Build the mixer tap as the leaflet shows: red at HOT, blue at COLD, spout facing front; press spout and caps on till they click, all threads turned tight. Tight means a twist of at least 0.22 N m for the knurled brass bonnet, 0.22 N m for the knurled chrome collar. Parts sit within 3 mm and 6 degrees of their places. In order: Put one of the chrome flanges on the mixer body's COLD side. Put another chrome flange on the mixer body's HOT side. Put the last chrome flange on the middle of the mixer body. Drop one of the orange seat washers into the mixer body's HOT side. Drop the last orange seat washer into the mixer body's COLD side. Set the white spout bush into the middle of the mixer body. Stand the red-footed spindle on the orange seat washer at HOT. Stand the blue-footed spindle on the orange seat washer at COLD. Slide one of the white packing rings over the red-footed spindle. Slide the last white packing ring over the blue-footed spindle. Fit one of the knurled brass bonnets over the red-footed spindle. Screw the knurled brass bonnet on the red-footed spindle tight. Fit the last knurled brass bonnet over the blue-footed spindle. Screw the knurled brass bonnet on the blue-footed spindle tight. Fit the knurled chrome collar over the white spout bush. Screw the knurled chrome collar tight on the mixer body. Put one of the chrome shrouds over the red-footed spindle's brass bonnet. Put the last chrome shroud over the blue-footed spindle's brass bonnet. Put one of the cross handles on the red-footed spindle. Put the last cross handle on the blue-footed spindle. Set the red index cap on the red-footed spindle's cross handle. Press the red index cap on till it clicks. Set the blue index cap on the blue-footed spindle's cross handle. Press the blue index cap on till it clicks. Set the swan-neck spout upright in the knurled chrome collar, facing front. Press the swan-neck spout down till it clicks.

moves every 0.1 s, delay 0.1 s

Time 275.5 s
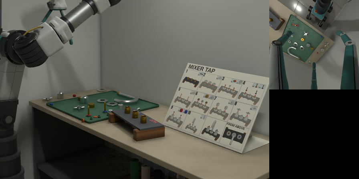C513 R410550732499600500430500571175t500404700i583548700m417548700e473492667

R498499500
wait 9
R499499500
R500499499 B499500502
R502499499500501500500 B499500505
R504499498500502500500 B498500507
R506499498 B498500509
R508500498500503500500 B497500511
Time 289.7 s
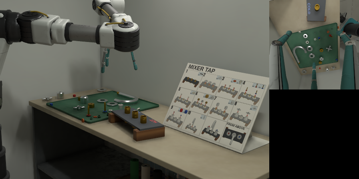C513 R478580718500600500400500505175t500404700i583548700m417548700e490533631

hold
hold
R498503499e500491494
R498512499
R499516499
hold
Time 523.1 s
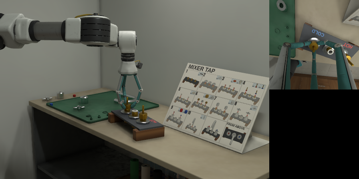C513 R493615680500600501532501405027t500480698i516509699m482510699e465525593

hold
Ri462479480m537474480
hold
R497498499500499500500t500516495i480489492m520486492
R497498499500498500500t500500501i500500501m500500501
R497498499500484500500t500499500i500501500m499500500
R498498499500462500500t500499500i501501500m499501500
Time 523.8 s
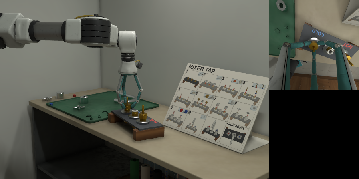C513 R493615680500600500533500406030t500478699i517510700m480510700e465525593

R498499499500441500500t500499499i501501499m499501499
R498498500500430500500t500499499i501500499m498502499
R498499500500427500500t500495500i507503500m496503500
R498498500500426500500t500494501i508503500
R499499500500426500500t500496501m497502501
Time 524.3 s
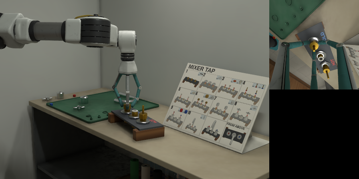C513 R493615680500600500593500463040t500473698i522513699m477513699e465525593

R499498500500425500500i502500501
R499498500500425500500i499500500
R499498499500425500500
R499499499500426500500i499500500
R499499499500426500500
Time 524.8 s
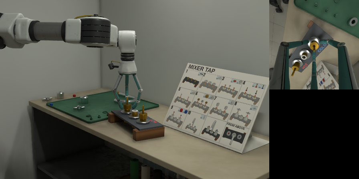C513 R493615680500600500577500564045t500471699i525515699m475514700e465525593

R498499500500426500500
R498498500500425500500
R498498500500425500500
R499498499500425500500
R499498499500426500500
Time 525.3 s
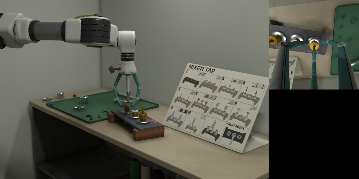C513 R493615680500600500481500598045t500471699i525515700m475514700e465525593

R499498499500426500500
R498499500500426500500
R498499500500425500500
R498499500500425500500
R499498499500425500500
